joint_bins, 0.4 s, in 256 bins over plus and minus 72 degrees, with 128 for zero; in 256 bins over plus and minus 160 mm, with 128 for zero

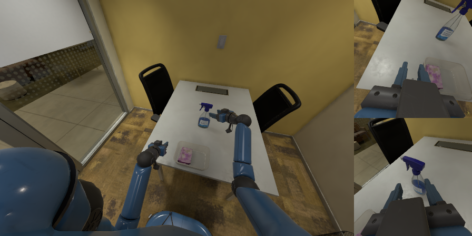R joints -1 34 79 40 -64 -42, 766 -74 251, 66 59 -47, 67 -75 0, 60. L joints 2 -17 134 5 -64 0, 487 212 167, 80 -6 -60, 0 -100 9, 30. Torso joints 622. Camera 108 21 813, 68 19 -71, 26 -96 0

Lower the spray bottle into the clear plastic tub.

125 140 96 134 145 114 163 128 128 128 128 128 128 81 128
